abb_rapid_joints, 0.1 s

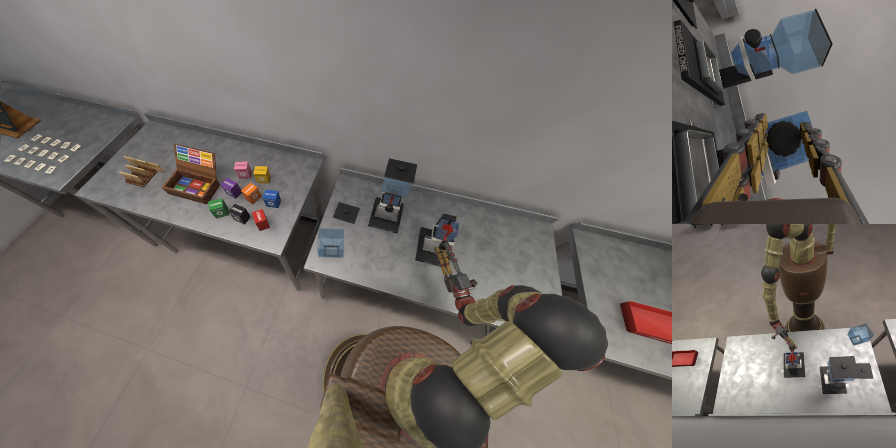R joints 38 62 75 37 -67 -96 -71, 594 -113 929, 86 50 14, -1 -26 97, 39. Torso joints 454. Base. Camera 41 207 1928, 47 15 -87, 29 -96 0
MoveAbsJ [37.7,62.0,74.9,36.5,-67.2,-95.8,-71.5], vmax, fine, tool0;
g_MoveTo 39.2;
Set_torso [454.0];
Set_base [0.0,0.0,0.0];

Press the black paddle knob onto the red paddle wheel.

MoveAbsJ [37.3,62.3,74.5,36.3,-66.8,-95.6,-71.1], vmax, fine, tool0;
g_MoveTo 29.9;
Set_base [0.1,0.2,0.0];
